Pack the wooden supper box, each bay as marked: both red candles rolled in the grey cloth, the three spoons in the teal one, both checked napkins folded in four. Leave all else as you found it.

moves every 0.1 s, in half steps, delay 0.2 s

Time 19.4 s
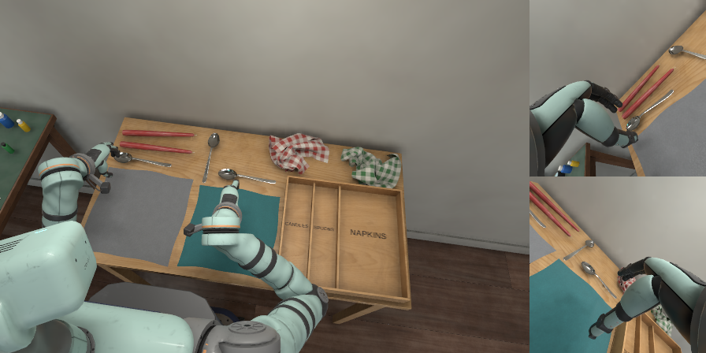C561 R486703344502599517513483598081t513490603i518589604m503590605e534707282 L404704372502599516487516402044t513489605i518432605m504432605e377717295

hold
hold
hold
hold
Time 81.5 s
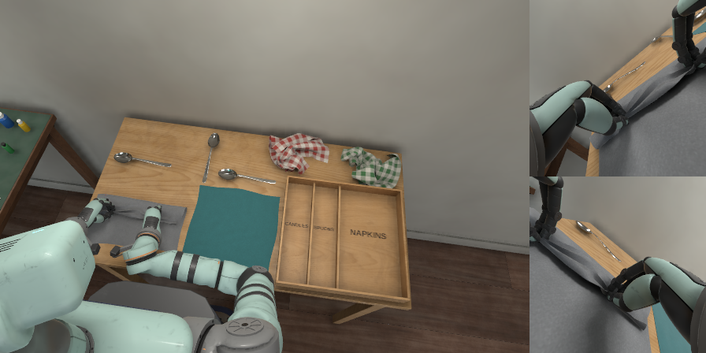C561 R427739345487593535512466593000t513537603i520545604m504545604e503711292 L394739349522592532488535407000t513465603i516453605m504456604e351714247

hold
hold
hold
hold
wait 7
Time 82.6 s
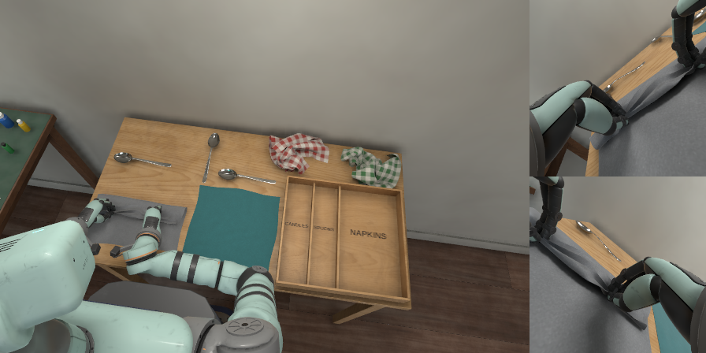C561 R427739345487593535512466593000t513537603i520545604m504545604e503711292 L394739349522592532488535407000t513465603i516453605m504456604e351714247

hold
hold
hold
hold
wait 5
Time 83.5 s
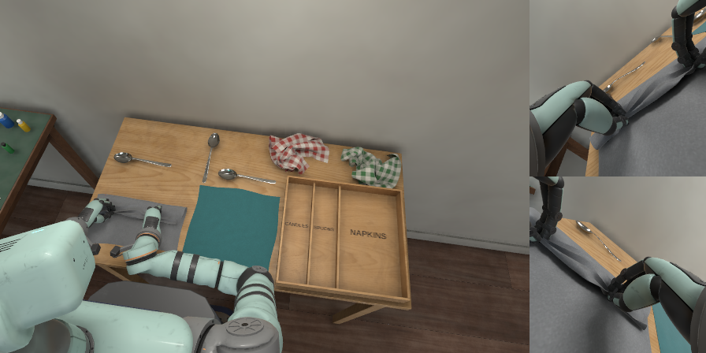C561 R427739345487593535512466593000t513537603i520545604m504545604e503711292 L394739349522592532488535407000t513465603i516453605m504456604e351714247

hold
hold
hold
hold
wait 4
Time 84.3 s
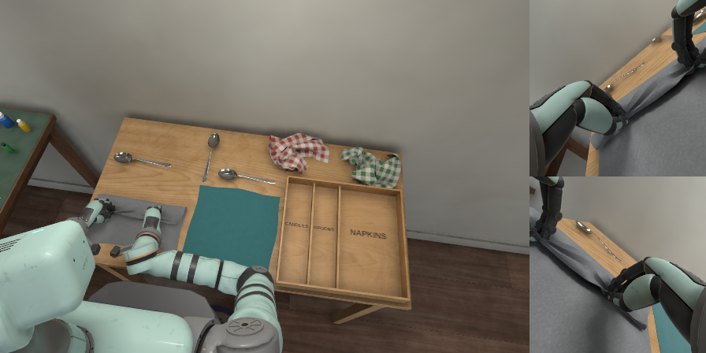C561 R427739345487593535512466593000t513537603i520545604m504545604e503711292 L394739349522592532488535407000t513465603i516453605m504456604e351714247

hold
hold
hold
hold
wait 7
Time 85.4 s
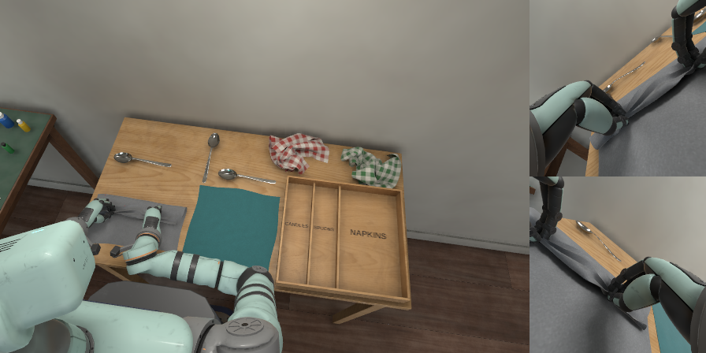C561 R427739345487593535512466593000t513537603i520545604m504545604e503711292 L394739349522592532488535407000t513465603i516453605m504456604e351714247

hold
hold
hold
hold
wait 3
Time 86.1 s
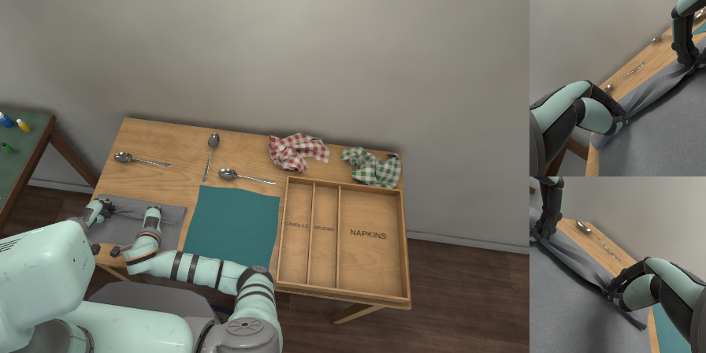C561 R427739345487593535512466593000t513537603i520545604m504545604e503711292 L394739349522592532488535407000t513465603i516453605m504456604e351714247

hold
hold
hold
hold
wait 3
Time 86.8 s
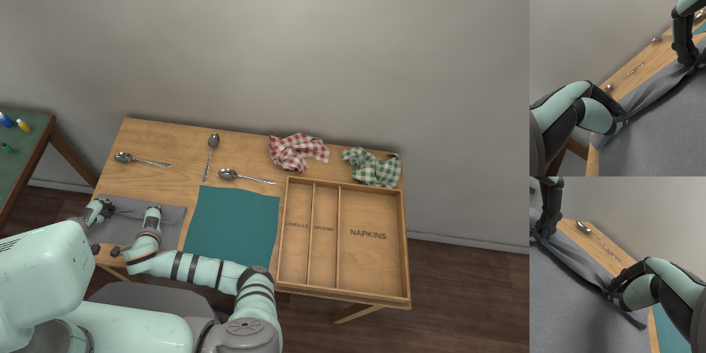C561 R427739345487593535512466593000t513537603i520545604m504545604e503711292 L394739349522592532488535407000t513465603i516453605m504456604e351714247

hold
hold
hold
hold
hold
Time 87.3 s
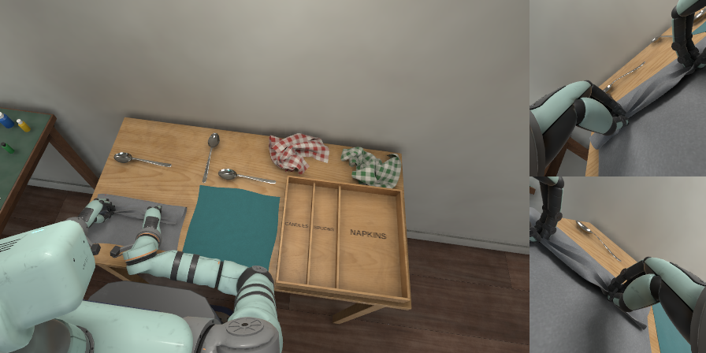C561 R427739345487593535512466593000t513537603i520545604m504545604e503711292 L394739349522592532488535407000t513465603i516453605m504456604e351714247

hold
hold
hold
hold
hold
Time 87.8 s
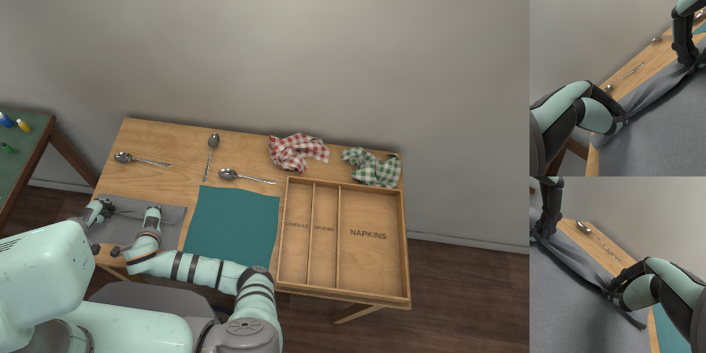C561 R427739345487593535512466593000t513537603i520545604m504545604e503711292 L394739349522592532488535407000t513465603i516453605m504456604e351714247

hold
hold
hold
hold
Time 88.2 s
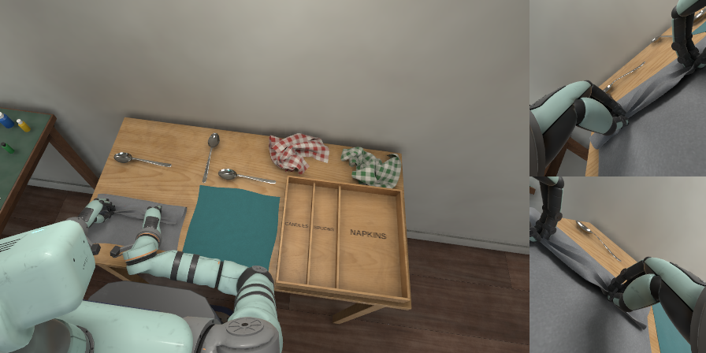C561 R427739345487593535512466593000t513537603i520545604m504545604e503711292 L394739349522592532488535407000t513465603i516453605m504456604e351714247

hold
hold
hold
Rt503523488 L500498498t503475487
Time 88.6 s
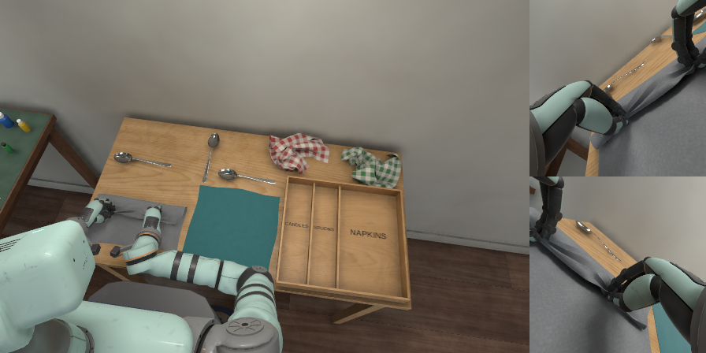C561 R427739345487593535512466593000t513537603i520545604m504545604e503711292 L394739349522592532488535407000t513465603i516453605m504456604e351714247

R502496496t502516493i497489495m500495498 L500498496t502482491i501513494m500504498
R501496494t501502499i498498499m500501500 L501498494t501496498i502504498m500498500
R501496494t500493501i498503500m500504501 L501496494t500505501i502498500m500495501
R501496492t500488502i499508501m500508501 L501496494t499510502i501493501m500490502
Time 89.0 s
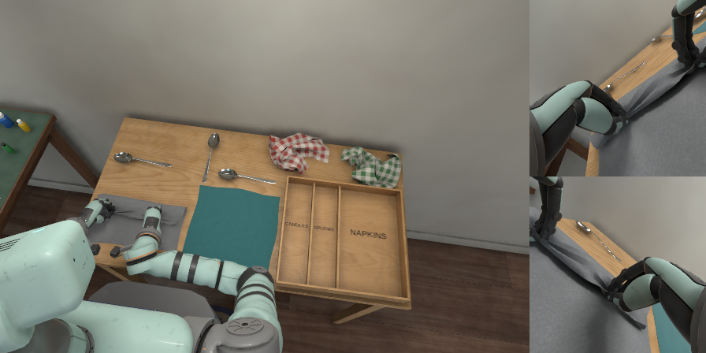C561 R427739345487593535512466593000t513537603i519546605m503546604e503711291 L394739348522592532488535407000t514465603i517453605m504456604e351714246

R501496492t500491502i498505501m500505501 L501494494i500495501m500493501
R501494492t500490501i499508501m500507501 L501494494t499510501i500493501m500492501
R501492492t500495500i500502500m500502500 L501494492500500502500t500502500i500499500m500499500
R503490494498500498500t500492500i500505500m500505500 L501488492496500504500t500505499i500495500m500496500
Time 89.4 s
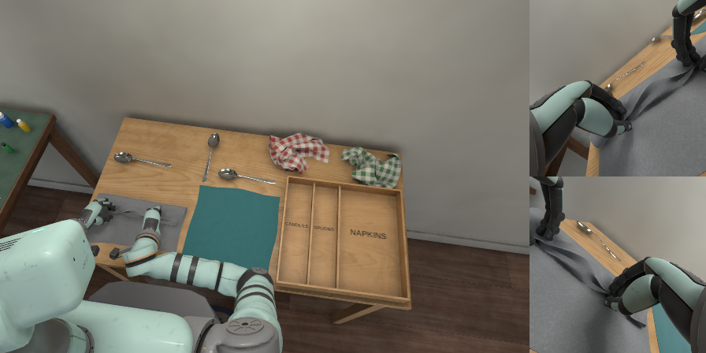C561 R427739343487593535512466593013t513527604i517553606m503553605e503712291 L394739348522592531488534407014t512474605i518447605m504447605e351714246

R503484494492500497500t500497500i500501500m500501500 L501484492494500503500t500500499i500499500m499500500
R505476492490502497500t500495500i500505500m500505500 L501478494491498505500t500505500i500494500m500495500
R507470491490502497500t500499500i500502500m500502500e492502497 L499470494491498505500t500502500i500498500m500498500
R509468491490502497500t500496500i500505500m500505500 L499466492491500505500t500506500i500495500m500494500
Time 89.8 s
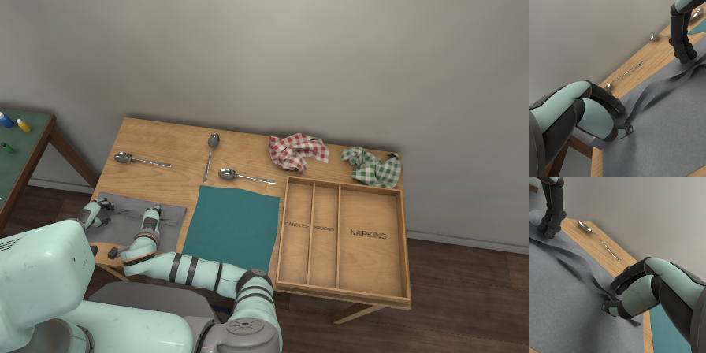C561 R427736342489594531512470595023t513521604i517556606m503556605e502712289 L393736346519594527488530405020t512477604i518444606m503444605e351714247

R509466491492500497500t500499500i500502500m500502500 L499466492491500505500t500502500i500499500m500498500
R509464491492500495500t500495500i500505500m500505500 L499466494491498507500t500505500i500495500m500495500
R509466491490502495500t500498500i500502500m500502500 L499468494491498507500t500502500i500498500m500499500
R507474493490502497500t500495500i500505500m500505500 L500474496491498505500t500505500i500495500m500495500
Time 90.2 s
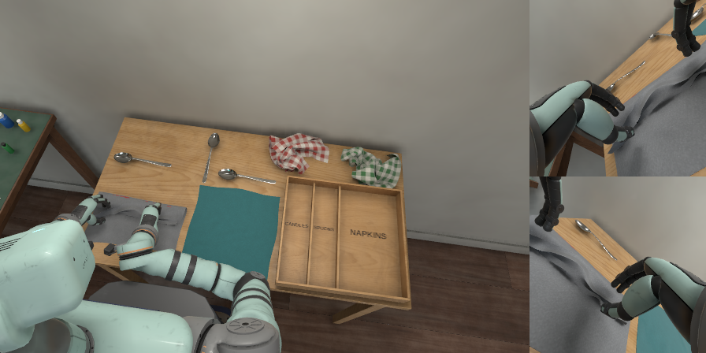C561 R429730341491596525512476596029t513519604i518560606m503560605e501713289 L393730345515596522487524404028t512481604i518440606m503440605e351715249

R505480494492502497500 L500480496491498505500
R504488496 L500486496496500504500
R502494498
R500496498500500500500 L502496498
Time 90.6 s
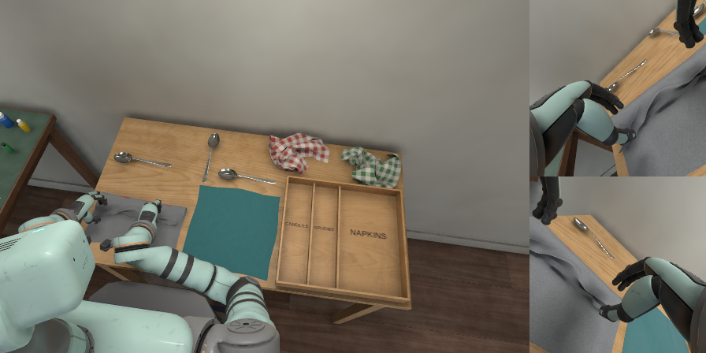C561 R430725339493598519513482598039t512514604i518565606m503565605e496714286 L392725344511598516488517402038t512486604i518435606m503435606e352716255

hold
R502498498500498500500t500498500i500501500m500501500 L502498498500502500500t501502500i500498500m500499500
R502498496500488498500e519494516 L502496496500512502500
R503496494498478498500t500498500i500502500m500502500 L501496494500522504500m500499500
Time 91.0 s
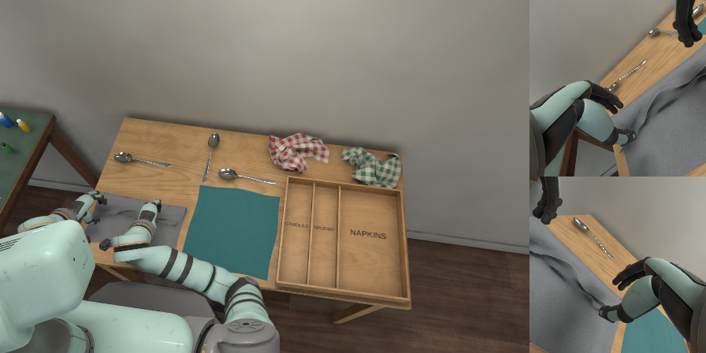C561 R430725339493598518512483598039t512513604i518566606m503566605e496714286 L392725344511598516487517402039t512486604i518435606m503434606e352716255

R503496494498474498500 L499496494500526504500t500502500i500499500m500498500
R503496492498472498500t500498500i500502500m500502500 L499496492500528502500t500502500i500498500m500498500
R503494490498472496500i500502500m500502500 L499494492500528502500t500502500m500498500
R503494488498474496500t500498500i500502500m500502500e536480525 L499494490500526504500t500502500i500498500m500498500
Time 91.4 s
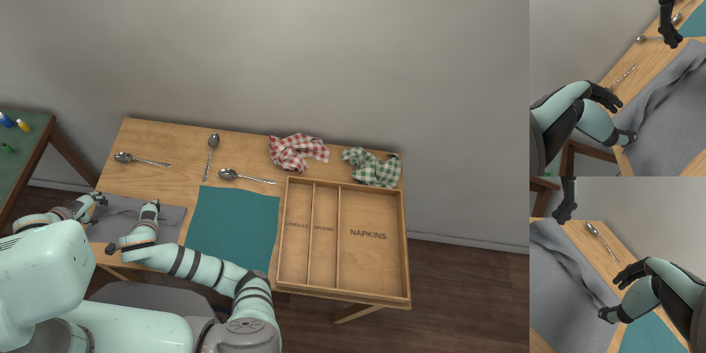C561 R430725338492598516493484598044t512511604i518568606m503568605e504712291 L392725343511598514468517407043t513489604i518433606m503432606e343712257

R503496490498474498500t500498500i500502500m500502500 L499496490498526504500t500502500i500498500m500498500
R503496490498472498500t500497500i500502500m500502500 L499496490498528504500t500502500i500498500m500498500
R503496488498472498500i500502500m500502500 L499496490500528504500t500502500i500498500m500498500
R503494488498474498500t500498500i500502500m500502500 L497494490500526502500t500502500i500498500m500498500
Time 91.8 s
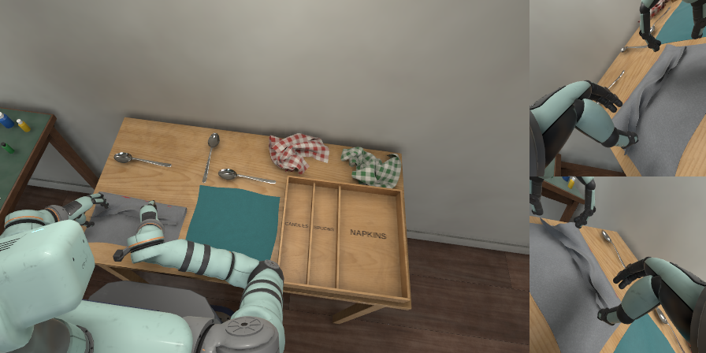C561 R430725336492599513472485595048t512509604i518570606m503570605e511707296 L391725341511599510449514415048t513491604i518430606m503430605e334706260

R503496488498472498500t500498500i500502500m500502500 L497494488500526502500t500502500m500498500
R503496488498472496500t501498500i500502500m500502500 L499496488500528504500t500503500i500498500m500498500
R503496488498474496500i500502500m500502500 L499496488498528504500m500498500e476478516
R503496490496474498500t500497500i500502500m500502500 L499496488498526504500t500503500i500497500m500498500e480480516
